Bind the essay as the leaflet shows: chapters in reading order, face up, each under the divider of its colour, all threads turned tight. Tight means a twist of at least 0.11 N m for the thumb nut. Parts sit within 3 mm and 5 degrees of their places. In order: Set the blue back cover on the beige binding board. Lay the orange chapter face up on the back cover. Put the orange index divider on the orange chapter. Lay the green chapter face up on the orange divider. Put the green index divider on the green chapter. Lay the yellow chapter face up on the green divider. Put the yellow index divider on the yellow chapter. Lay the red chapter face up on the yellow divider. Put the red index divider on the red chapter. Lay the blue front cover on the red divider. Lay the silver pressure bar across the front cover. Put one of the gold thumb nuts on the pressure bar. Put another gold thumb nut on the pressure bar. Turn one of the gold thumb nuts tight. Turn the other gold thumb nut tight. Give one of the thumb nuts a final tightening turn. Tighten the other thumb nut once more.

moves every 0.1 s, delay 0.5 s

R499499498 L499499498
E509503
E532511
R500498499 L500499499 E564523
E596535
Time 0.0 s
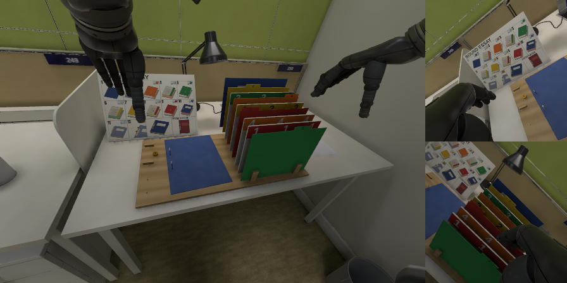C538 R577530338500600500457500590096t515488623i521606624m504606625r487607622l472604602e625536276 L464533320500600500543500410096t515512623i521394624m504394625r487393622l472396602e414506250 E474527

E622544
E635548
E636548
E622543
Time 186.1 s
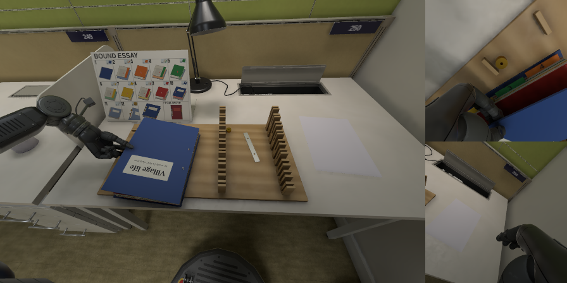C550 R631527274500600500521500598096t515488623i521606624m504606625r487607622l472604602e629528190 L422602332596526487527404508000t515461624i523450625m506447624r490457556l478459551e366551263 E513540

L500504502502500511500
L500505501502500511500
L499504501501500509500t503486495i498508497m500507497
Lt501495499i499503499m500502499
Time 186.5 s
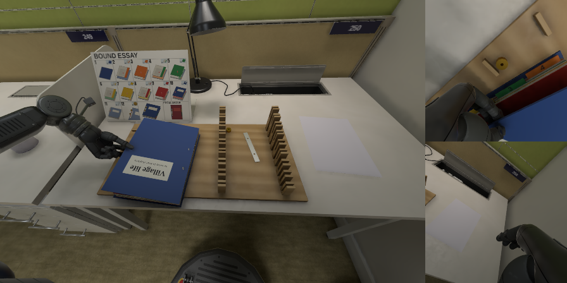C550 R631527274500600500521500598096t515488623i521606624m504606625r487607622l472604602e629528190 L422603332594533487534406508000t514461624i523450625m505447624r490457556l478459551e366551263 E513540

L499499500t500501500i500500499m500500499
L498497500t500501500i500499500m500499500
L497497500t500502500i500499500m500498500
L496498500t500502500i500498500m500498500
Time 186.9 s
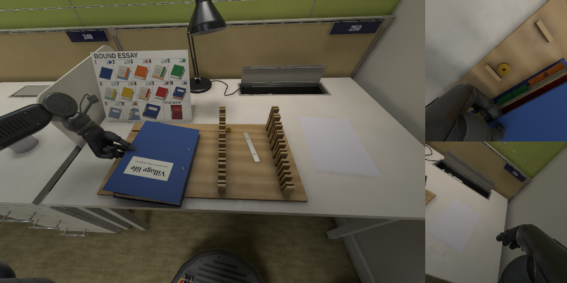C550 R631527274500600500521500598096t515488623i521606624m504606625r487607622l472604602e629528190 L422606332589545488546411506000t514461624i523449625m505447625r490457556l478459551e367551264 E513540

L494499500t500503499i500497499m500497499
L492499501t500501499
L490499501t501500500
L489499502i499499500
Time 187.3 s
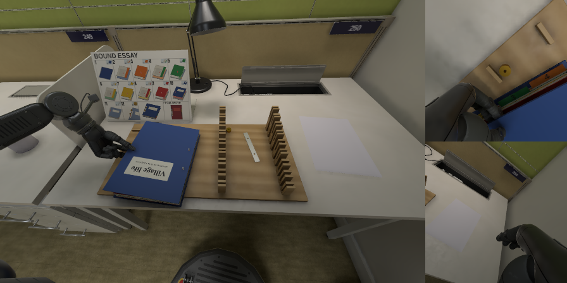C550 R631527274500600500521500598096t515488623i521606624m504606625r487607622l472604602e629528190 L421605333588546488547412506003t514463624i523447626m505444625r490457556l478459551e367550264 E513540

L488499502i499500500
L492499501i500501500
L497499500500500501500t500501500i501497500r500501502l501502502
Lm500499501r500502506l500502505
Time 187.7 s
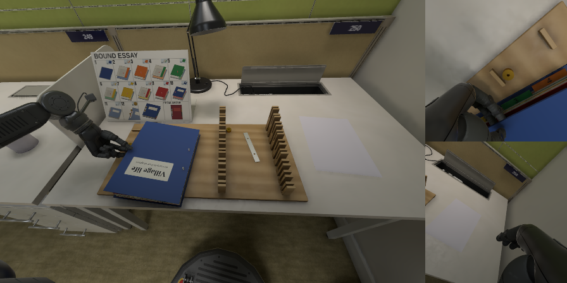C550 R631527274500600500521500598096t515488623i521606624m504606625r487607622l472604602e629528190 L417605333588546488547412506007t514465623i523444625m505441624r490457556l478459551e367551264 E513540

Lm501499501r500501505
Li500499501r500501503
Lr500502503l501500502
L501496499501500503500r500502503
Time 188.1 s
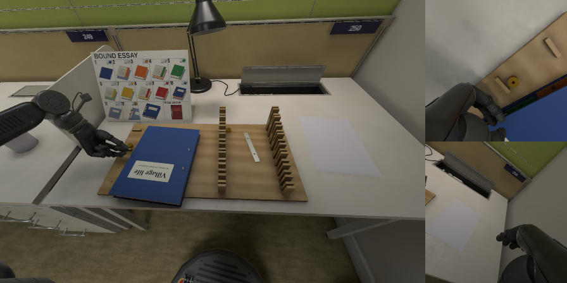C550 R631527274500600500521500598096t515488623i521606624m504606625r487607622l472604602e629528190 L414605333588546488547412506008t515465624i523443625m505441624r490458557l479460552e367551264 E513540

L501491499501499510500t500501501r500501503l501500502
L502485499501498518500l500500502
L503481499501498523500
L504479500502497526500r500499501l500500502
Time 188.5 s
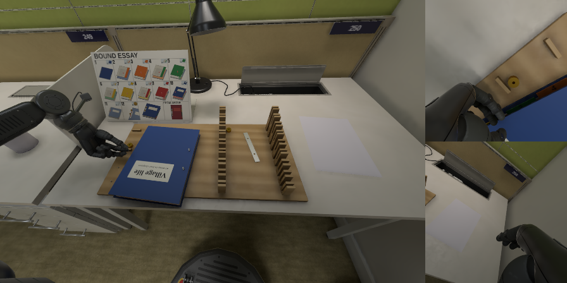C550 R631527274500600500521500598096t515488623i521606624m504606625r487607622l472604602e629528190 L414605333588547488548412506010t515465624i523440626m506440625r490460563l479461556e367551264 E513540

L504479500502497527500r500499501
L503481500502497525500
L503484500501498521500
L502489500501499514500
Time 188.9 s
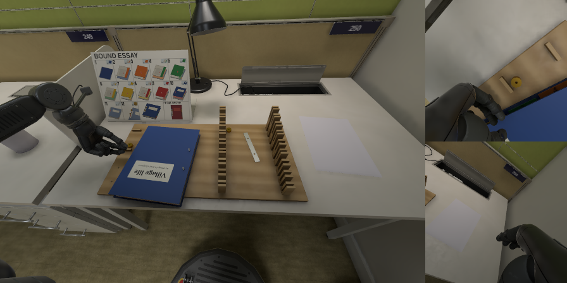C550 R631527274500600500521500598096t515488623i521606624m504606625r487607622l472604602e629528190 L414599333572569492570429506011t514466625i523441626m506440625r490461565l479461558e367549265 E513540

L501495500500499506500e503494506
hold
hold
hold
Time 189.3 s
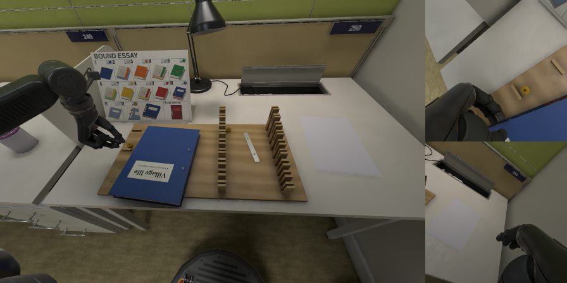C550 R631527274500600500521500598096t515488623i521606624m504606625r487607622l472604602e628528190 L415593333547588496588453507011t514466625i523441626m506440625r490460566l479461560e370547273 E513540

hold
Li500499500
Lt500505501i500493502m500503498
Lt500518502i499478503m499513485
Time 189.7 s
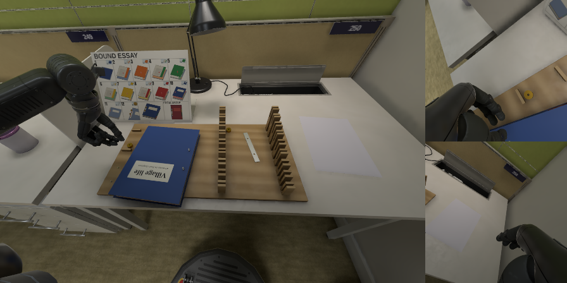C550 R631527274500600500521500598096t515488623i521606624m504606625r487607622l472604602e629528190 L415592334542591496590458508011t514466625i523441626m506440625r490460566l479461560e371545274 E513540

Lt500533501i495465500m499517467
Lt501536498i496464496m499510459
Lt501528496i495476495m500503470
Li496489497m501500485
Lt500507498m501501494
Li498499500m501499496
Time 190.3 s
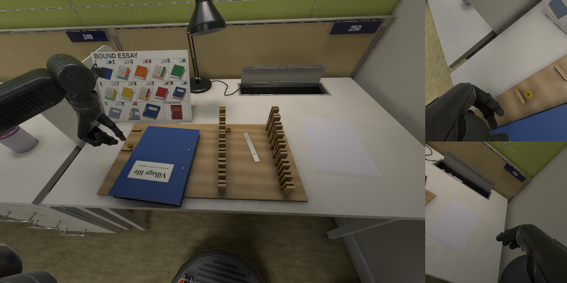C550 R631527274500600500521500598096t515488623i521606624m504606625r487607622l472604602e629528190 L415592333542591496590458508041t514491627i521412628m505457599r490460566l479461560e371546274 E513540

hold
Lm500499499
hold
hold
